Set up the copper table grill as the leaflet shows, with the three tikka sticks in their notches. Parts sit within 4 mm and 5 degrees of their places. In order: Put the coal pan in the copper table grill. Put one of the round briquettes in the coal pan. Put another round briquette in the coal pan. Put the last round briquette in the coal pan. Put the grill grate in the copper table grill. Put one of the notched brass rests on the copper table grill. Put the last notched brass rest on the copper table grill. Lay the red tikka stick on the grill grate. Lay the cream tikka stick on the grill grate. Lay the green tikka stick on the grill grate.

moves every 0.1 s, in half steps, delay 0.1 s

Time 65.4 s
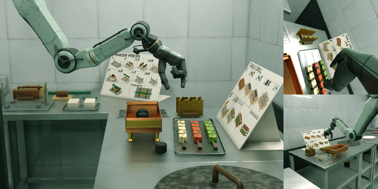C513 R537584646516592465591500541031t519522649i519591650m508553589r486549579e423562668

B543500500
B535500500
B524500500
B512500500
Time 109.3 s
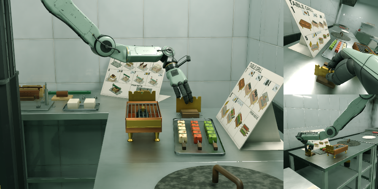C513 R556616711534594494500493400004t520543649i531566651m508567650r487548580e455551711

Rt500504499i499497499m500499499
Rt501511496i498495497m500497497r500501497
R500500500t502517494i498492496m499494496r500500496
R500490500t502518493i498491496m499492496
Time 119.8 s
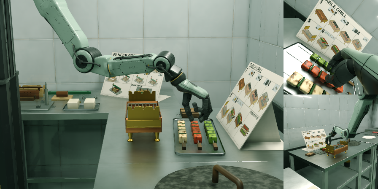C513 R554614627503600500600497494018t519538648i530574650m508575650r487548580e444560659

hold
R499512501t500498500i500502500m500502500
R499524501499500499500t500494500i500506500m500505500
R499534501t500492500i500508500m500508500
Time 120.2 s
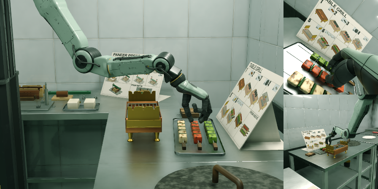C513 R554616628503600500600497494020t519537648i530576650m508576650r487548580e444560660

R500536500
R500532500
R500524500
hold
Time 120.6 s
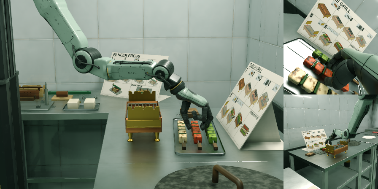C513 R554623628503600499600497494034t519530648i530583650m508583650r487548580e443561660

R500504500
hold
Rm500502501
Rt500502501i500498500m500500501
Rt500505501i500494500m500496501
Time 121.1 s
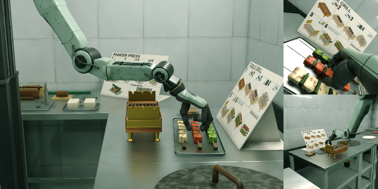C513 R554624628504600499600496494034t519530648i530583650m508582650r487548580e443561660

Rt500505500m500495500
Rt500506500i500499500m500499500
Rt501507498i500497499m500497499
Rt502517495i499492498m499493497r500500497
Rt503525492i499487496m499488495r500500496
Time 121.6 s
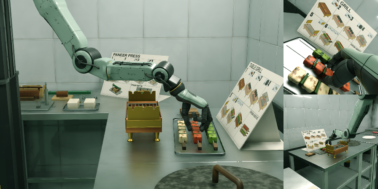C513 R554624628504600499600496494027t519533649i531579650m508580650r487548580e443561660

Rt503526492i498487496m499487495
Ri498486496r500500496
hold
R500498500r500500497
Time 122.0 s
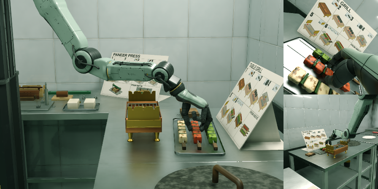C513 R554624628504600499600496494025t519534649i530579650m508579650r487548574e443561660

R500490500r500501497
R500476500
R501458499t502526491r500501497
R500452500
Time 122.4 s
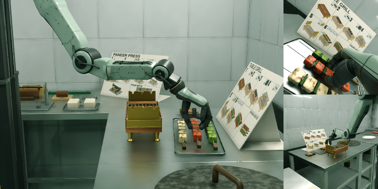C513 R554621628504600499600496494025t519534649i530578650m508579650r487549571e443561660

R500456500r500501498
R500468500
R501482501r500502499
hold
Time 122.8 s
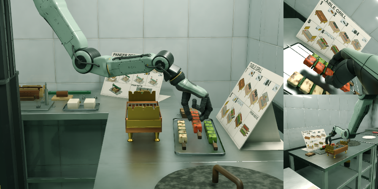C513 R554613628504600499600496494025t519534649i530579650m508579650r487550568e443561660

hold
hold
R493484501500498497500
R484468504
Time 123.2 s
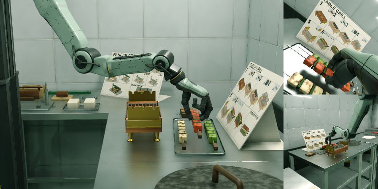C513 R554612628504600499600496494025t519534649i530579650m508579650r487552568e443561660

R466454508500498494500
R449446514500498492500
R434444518500498492500
R425442521500496489500
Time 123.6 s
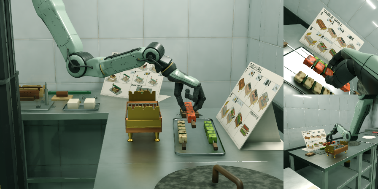C513 R546602630509600499599490496025t519534649i530579650m508579650r487552568e436566662

R419448524501496487500
R418456525500496489500
R412464525500494489500
R411472527501494487500
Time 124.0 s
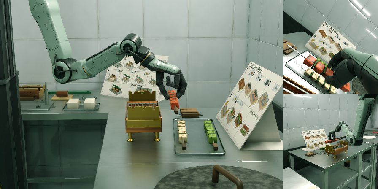C513 R529591636520598499598480499025t519534649i530579650m508579650r487552568e420573668

R417484524501496487500
R428494521500496489500
R449506514501498493500
R472514508501498496500
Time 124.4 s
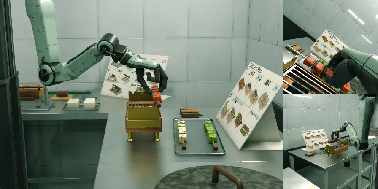C513 R512588641529596499596471502025t519534649i530579650m508579650r487552568e402577677

R487512504
hold
hold
hold
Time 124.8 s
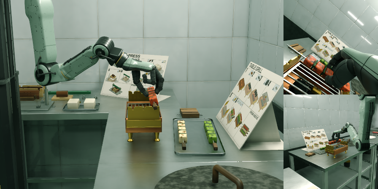C513 R510590642530595500595470503025t519534649i530579650m508579650r487552568e397578679

R499508501
R499518504500502503500
R499520504
R499518501
R497510500499500499500
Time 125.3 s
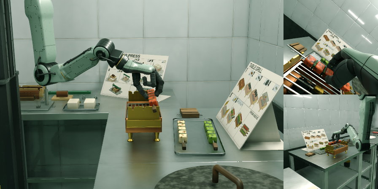C513 R510593643529596500596471502025t519534649i530579650m508579650r487552568e396578680

hold
hold
R500498500
R500500500t501519495i499490497m500491497
Rt500507498i500497499m500497499
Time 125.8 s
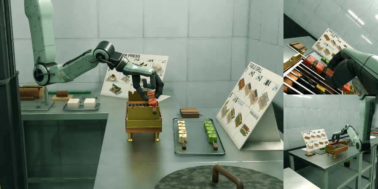C513 R509595642530595500595470502025t519534649i530579650m508579650r487552568e395578681

Rt500499500i500501500m500501500
hold
Ri500501500m500501500
Rt500500499
Rt500498500i500503500m500503500
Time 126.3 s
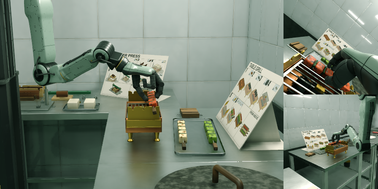C513 R509595642530595500595470502029t519532649i531581650m508581650r487552568e395578681

Rt500496500i500504500m500504500
Rt500497500i500503500m500503500
Ri500501500m500501500
R500498500
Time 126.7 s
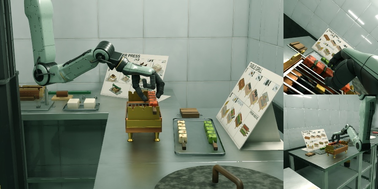C513 R509595642530595500595470502037t519529648i531585650m508585650r487552568e395578681

R506494500
R508488500i500499500m500499500r500499501
R508482500r500498505
R503478500r500499506
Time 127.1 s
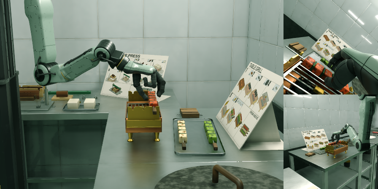C513 R511593642530596500595470502036t519529648i531584650m508584650r487551569e396578680

R500474500r500499507
R500474500r500499505
R500482500r500499504
Rr500499503
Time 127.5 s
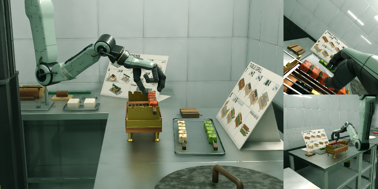C513 R511588642530595499595470502036t519529648i531584650m508584650r487549577e399578679

hold
hold
R513488496500500503500r500500501
R528480489501502507500
R555490476500504514500
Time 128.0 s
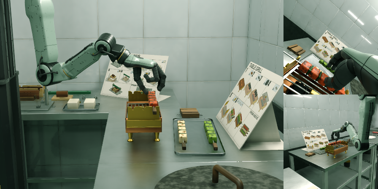C513 R512587642529596499596471502036t519529648i531584650m508584650r487548579e400578677

R578506465500506520500
R586528462501506521500
R585548463500506520500
R574564469500504517500
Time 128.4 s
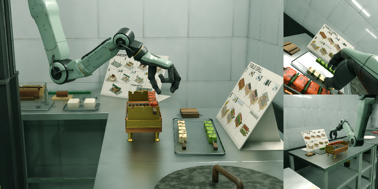C513 R526588635516599500599484498036t519529648i531584650m508584650r487548580e419573668

R561574473500504514500
R541580482500504508500
R525578489
R511564494497502500500
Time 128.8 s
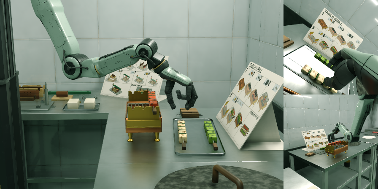C513 R539604629504600501600497495036t519529648i531584650m508584650r487548580e432567663

R501544499
R496522501499500499500
R497508500
hold
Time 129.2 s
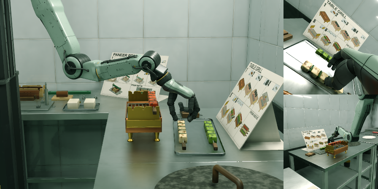C513 R541614629503600500600497494036t519529648i531584650m508584650r487548580e432567663

R500500500
R500502500
R499510501
R496522501
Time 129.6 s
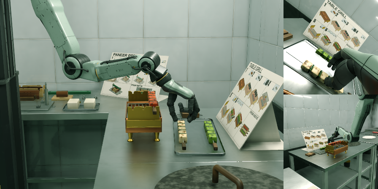C513 R541615628503600500600497495036t519529648i531584650m508584650r487548580e432568663

R497532500
R499536499
R500532500
R499526501
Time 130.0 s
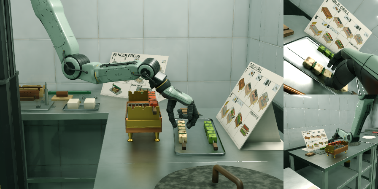C513 R540622628503600500600497495036t519529648i531584650m508584650r487548580e431568663

R499514501
hold
R500498500499500499500
hold
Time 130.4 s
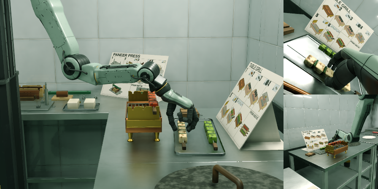C513 R540624629504600500600496495036t519529648i531584650m508584650r487548580e431568664

Rt501501501i500497500m500498500
Rt501504501i500494500m500494500
Rt500505500i500494500
Rt500506500i500499500m500494500
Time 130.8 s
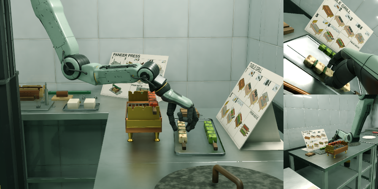C513 R540624628504600499600496495030t520531649i531580650m508580650r487548580e430568664

Rt500505499i500497499m500497499
Rt501515496i499492498m500493497r500500497
Rt502523493i498487497m499489495r500500496
Rt502526492i498487496m499488495
R500500500t503526492i498486496m499487495r500500497
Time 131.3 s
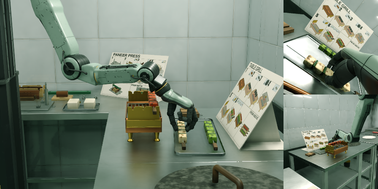C513 R540624629504600499600496495025t519534649i531578650m508578650r487548577e430568664

Rr500500497
R500498500r500500497
R500488500r500501497
R500476500r500501497
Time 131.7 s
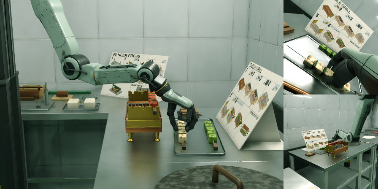C513 R540624629504600499600496495025t519534649i530578650m508578650r487549573e430568664

R500460500
R500450500r500501497
R500456500
R500470500
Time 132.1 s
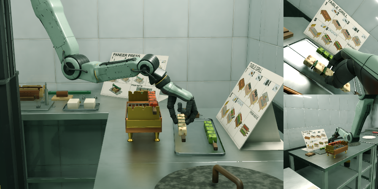C513 R540616629504600499600496494025t519534649i530578650m508578650r487550569e431568664

R500484500r500502498
hold
hold
R493482501501500499500
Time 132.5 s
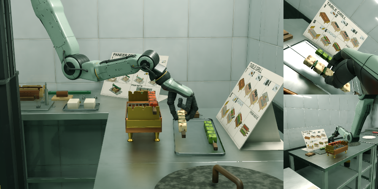C513 R540613629504600499600496495025t519534649i530578650m508578650r487552567e431568663

R486460503501498496500
R472438508500498492500
R455426514499498487500
R441418517500496483500
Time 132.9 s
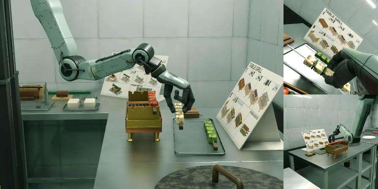C513 R536603630509600499599491496025t519534649i530578650m508578650r487552567e428570664

R432416520500496480500
R426422523500496477500
R421434525501496476500
R412456525501494476500
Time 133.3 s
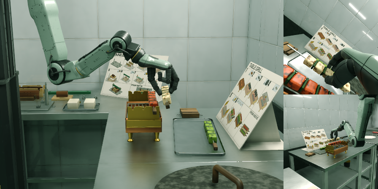C513 R522586635526597499597474498025t519533649i530578650m508578650r487552567e414575670

R405480527501494473500
R411512527501494473500
R424536523503496477500
R452544514503498486500
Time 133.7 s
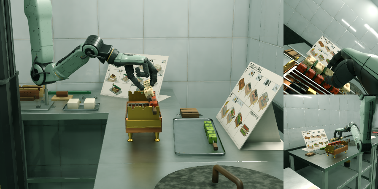C513 R503583640544590501590456502025t520533649i530578650m508578650r487552567e392578683

R482540507
R497524500500500500500
R500508500
Rt502527491
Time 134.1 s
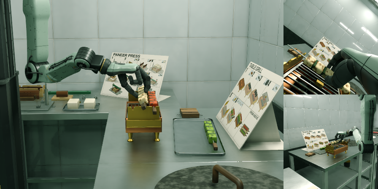C513 R499590642548587502587452502025t520533649i530578650m508577650r487552567e383578690

hold
hold
hold
R500510500499500499500
